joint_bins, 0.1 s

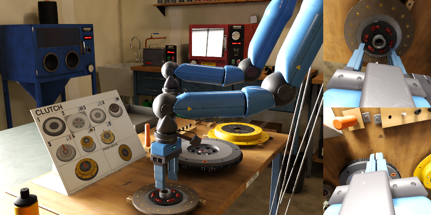R joints -1 16 81 0 -96 30, 535 -211 942, 1 0 -100, -49 -87 0, 7. L joints 6 16 73 0 -89 -36, 532 265 901, 0 0 -100, -49 -87 0, 58. Torso joints 839. Base. Camera 488 1207 1343, 6 -97 -23, -100 -6 -1

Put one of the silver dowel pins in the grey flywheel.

117 123 135 128 126 139 0 128 128 128 128 128 128 157 128 128 128 128
